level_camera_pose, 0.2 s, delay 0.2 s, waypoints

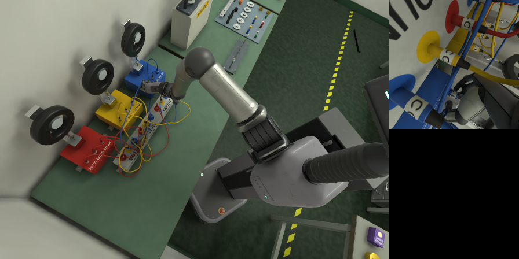R -96 808 547, -32 50 80, -93 0 -37, 16, tips 14 20 91, 14 59 91, 6 37 63, -8 34 56. Base. Camera 891, 16 92 36, 99 -17 0
R476702387468550580407500463016t500500500i500500500m500500500r500500500 B500500500

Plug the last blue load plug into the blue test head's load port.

R478699383468549581407500463016m500501502r500500501
